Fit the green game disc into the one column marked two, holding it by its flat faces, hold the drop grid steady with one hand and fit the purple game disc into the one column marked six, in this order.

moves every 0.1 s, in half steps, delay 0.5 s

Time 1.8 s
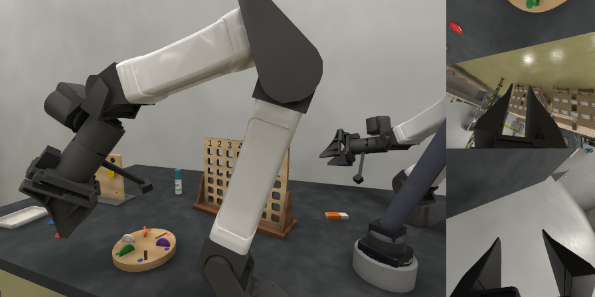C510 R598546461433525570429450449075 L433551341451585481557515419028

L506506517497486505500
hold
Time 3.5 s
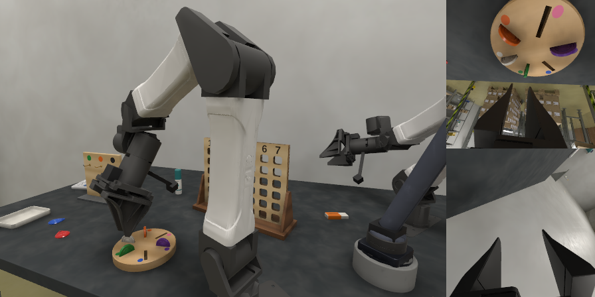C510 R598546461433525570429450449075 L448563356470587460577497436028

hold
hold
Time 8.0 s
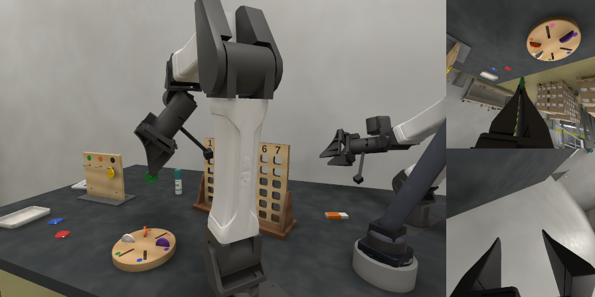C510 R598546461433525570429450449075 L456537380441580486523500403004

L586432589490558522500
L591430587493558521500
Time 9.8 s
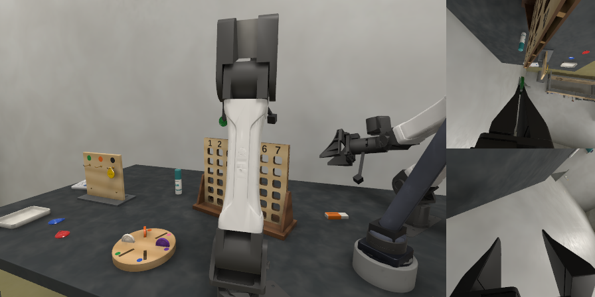C510 R598546461433525570429450449075 L497508418437564543441497419004

L496510495
hold
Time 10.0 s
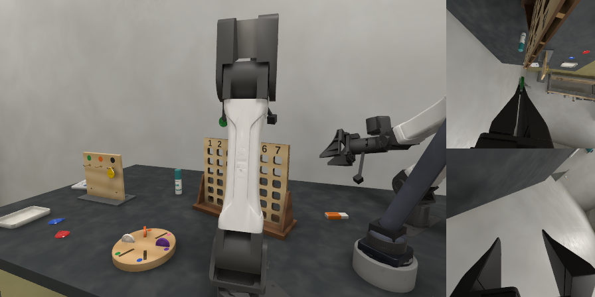C510 R598546461433525570429450449075 L496509418437565543441496419004

L497500496502502497500
hold
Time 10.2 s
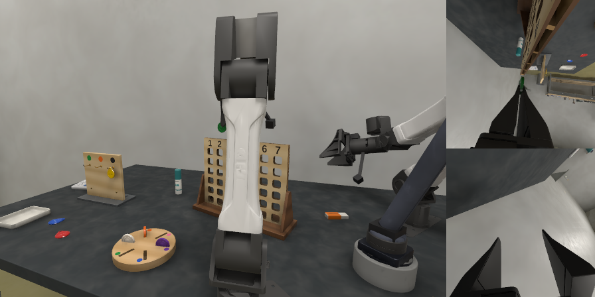C510 R598546461433525570429450449075 L495512417438567541441495419004

hold
hold
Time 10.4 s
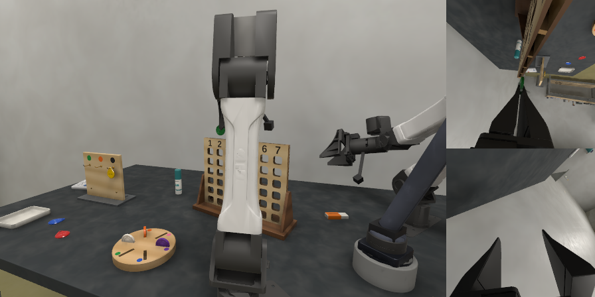C510 R598546461433525570429450449075 L494514416440569540441496419004

L505496498505502496500
L513498501507502495500
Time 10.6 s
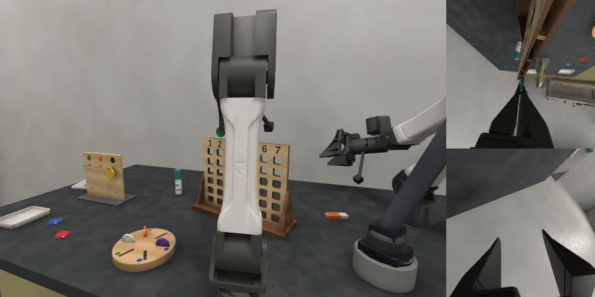C510 R598546461433525570429450449075 L494516416441570540441496419004

L515502502
L517506503
L512508502
L512510502
L512508500
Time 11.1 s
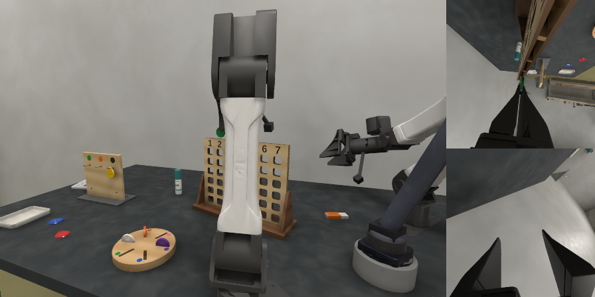C510 R598546461433525570429450449075 L494516416441570540441496419004

L512506500
L512502500507502495500
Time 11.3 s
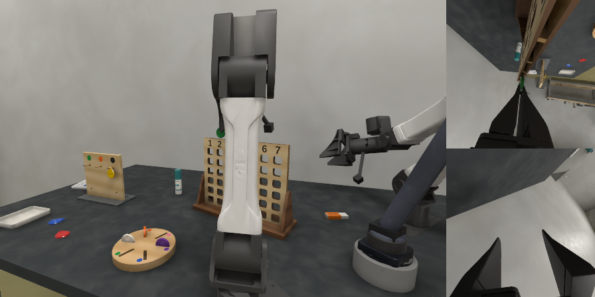C510 R598546461433525570429450449075 L495516416441570540441497420004

hold
L509494500
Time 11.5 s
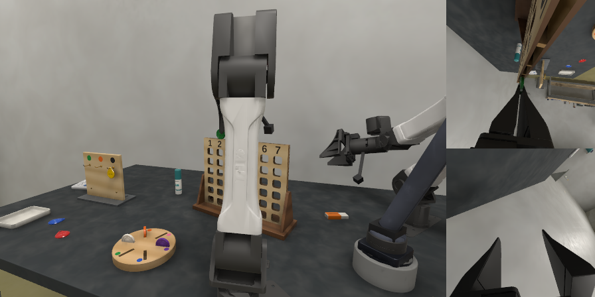C510 R598546461433525570429450449075 L495517416441570540441496420004

hold
hold
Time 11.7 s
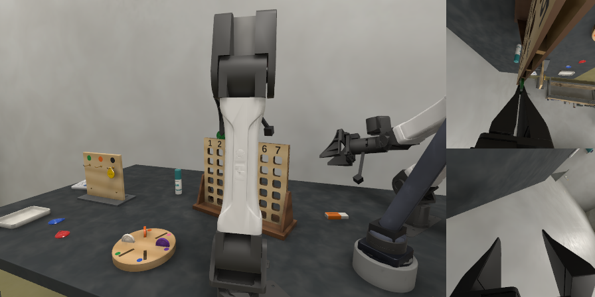C510 R598546461433525570429450449075 L495519416441571540441496420004

L509494500506502497517
hold
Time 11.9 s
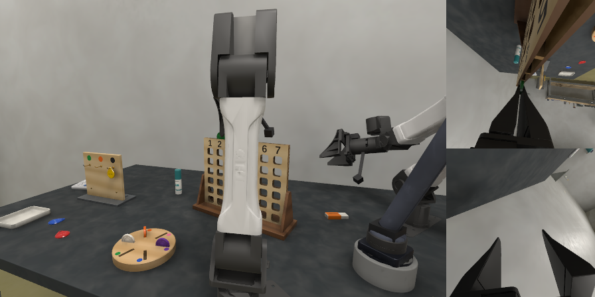C510 R598546461433525570429450449075 L495520416442571540441496420004

hold
hold
hold
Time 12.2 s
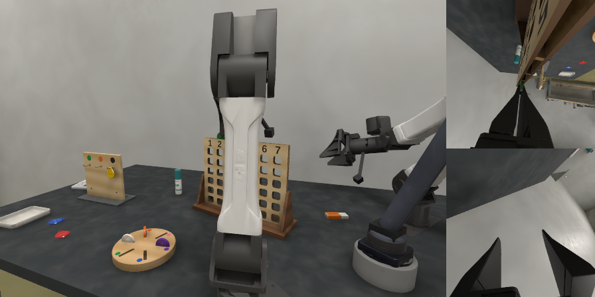C510 R598546461433525570429450449075 L495520416442570540440497420004

hold
hold
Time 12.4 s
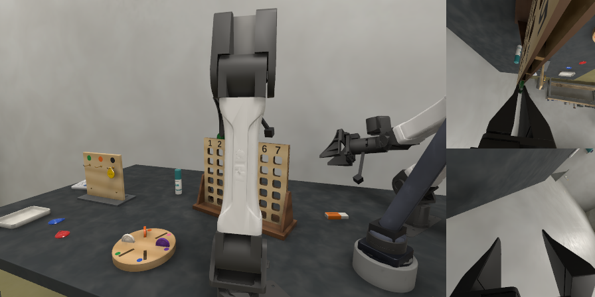C510 R598546461433525570429450449075 L495519416442570541440497420019

R483498489503486495500 L500490496496506495500
R467494477508470490500 L492484493489514496500
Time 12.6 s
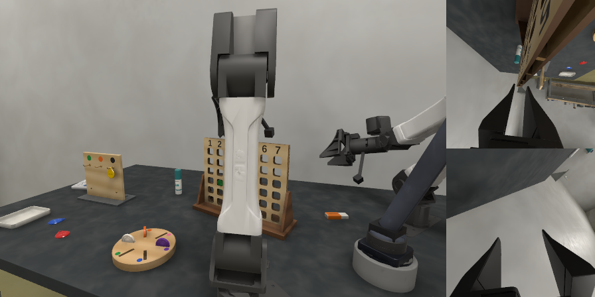C510 R598546461433525570429450449075 L495520416442570541440497420021

R447494464512454486500 L483476486486526492500
R429494447516438484500 L473468478488540489500
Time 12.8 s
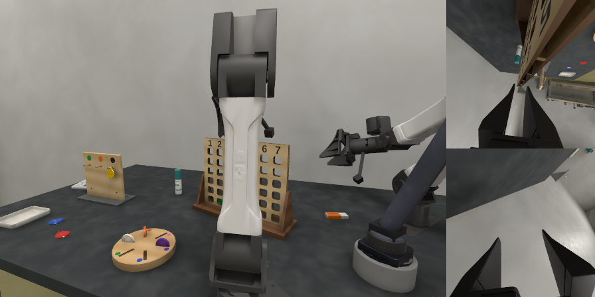C510 R598546461433525570429450449075 L495520416442570541440497420021

R418492438520428481500 L458474468489552487500
R415490430524422481460 L452482455492564486525
R416492424526418482460 L449496444496572486500
R418494420528418483465 L446518436496576486500
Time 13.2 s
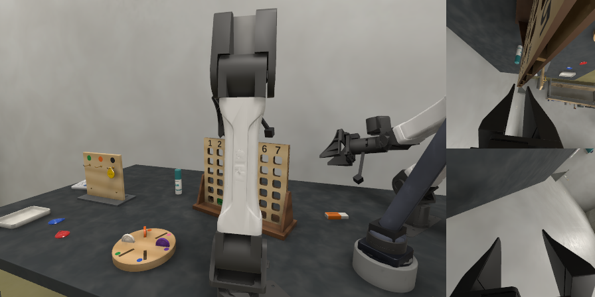C510 R598547461432525569430451448075 L495520416442571541440497420021

R420496417527416485500 L450538433495576488500
R422498413527416488500 L451554432495574488500
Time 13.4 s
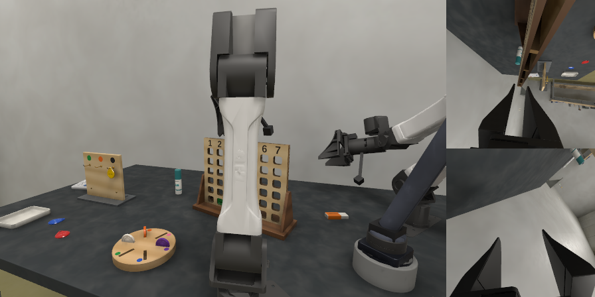C510 R594547458426526562434454441075 L494519416445573540437495423021

R426500411526416490500 L455562429497572489500
R430502411527416492500 L458566427498568492500
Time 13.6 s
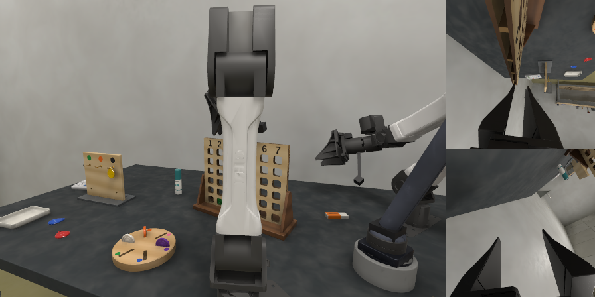C510 R589547455418526552442459430068 L490518413451576542431495428027

R433504410526418494500 L463568427499566493500
R435506411526418494500 L467572427498564495500
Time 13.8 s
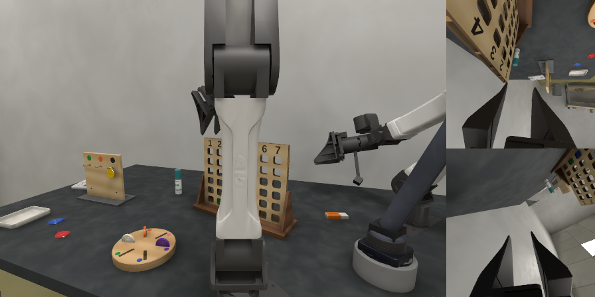C510 R583546450412527539454464419033 L485518408458578546423496437046

R437512412528418495500 L469578428497562494500
R438518413529418493500 L472584432497560494500
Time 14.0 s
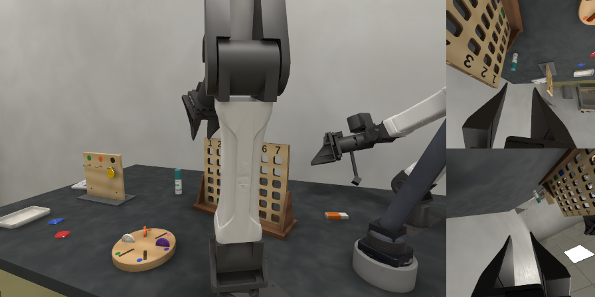C510 R578546445407528524467470410033 L481522402466581548416497447046

R441522412529418493500 L473588433496560495500
R443528409528418490500 L478590433498562495500
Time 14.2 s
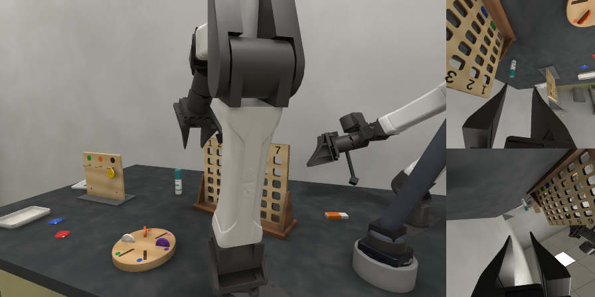C510 R573547440405530509483475405033 L477527396474583549410498456046

R445528405527418492500 L482588430502562497500
R448526400526418494500 L482584430505562498500
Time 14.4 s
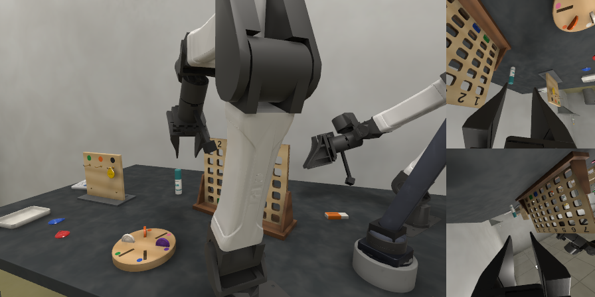C510 R568547434405531495499480402033 L474532390481584550406500466046

R450524397523420496500 L487580433509558500500
R451522395521422500500 L492572441512552500500
